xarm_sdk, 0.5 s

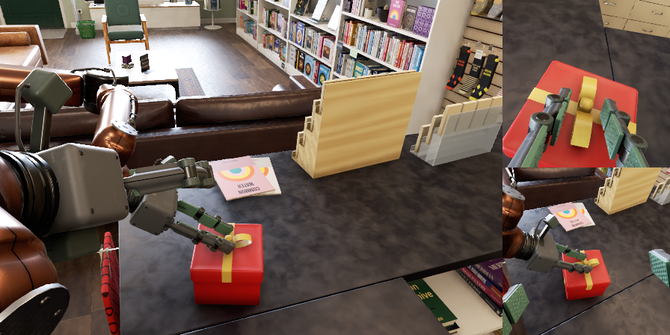R 491 -288 375, 48 69 -54, 87 -34 35, 138. L 616 -118 126, 80 -15 -58, -19 -98 -1, 40. Camera 491 -662 632, 27 81 -52, 95 -30 3
right.set_servo_cartesian([491.5, -288.3, 374.9, 147.2, -50.1, 95.0])
right.set_gripper_position(850)
left.set_servo_cartesian([616.3, -118.1, 126.3, -179.2, -54.6, -11.7])
left.set_gripper_position(246)

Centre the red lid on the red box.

right.set_servo_cartesian([491.7, -288.3, 374.6, 147.1, -50.1, 95.0])
left.set_servo_cartesian([570.4, -109.7, 201.2, -179.2, -54.7, -11.7])
left.set_gripper_position(406)
